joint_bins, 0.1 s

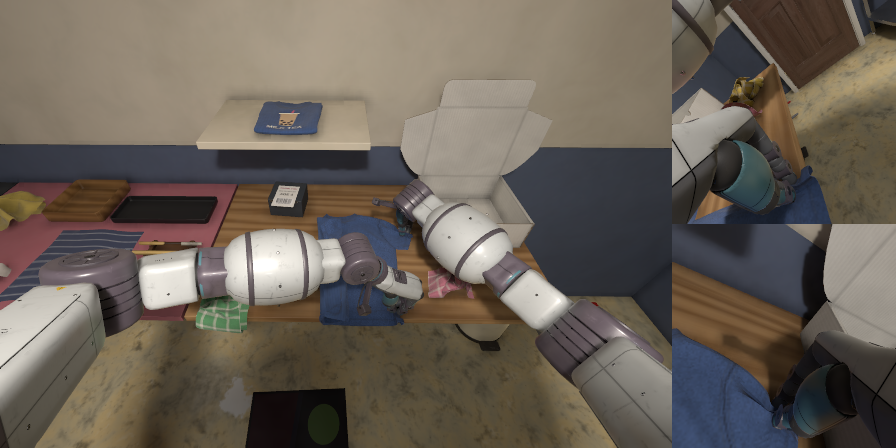R joints 62 26 -50 69 17 -67 59, 890 -225 802, 3 0 -100, 92 -39 2, 0, tips 21 48 155, 29 65 155, 6 61 155. L joints 77 23 -91 96 61 -42 -10, 595 -160 802, 12 0 -99, -12 99 -2, 0, tips 21 -49 154, 31 -66 156, 6 -63 154. Torso joints 525. Base. Head 0 43. Camera 163 0 1505, 73 0 -68, 0 -100 0

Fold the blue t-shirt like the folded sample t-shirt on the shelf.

127 129 129 133 126 129 131 0 128 128 128 128 128 128 128 128 128 128 129 129 130 125 128 130 0 128 128 128 128 128 128 128 128 128 128 128 128 128 128 128
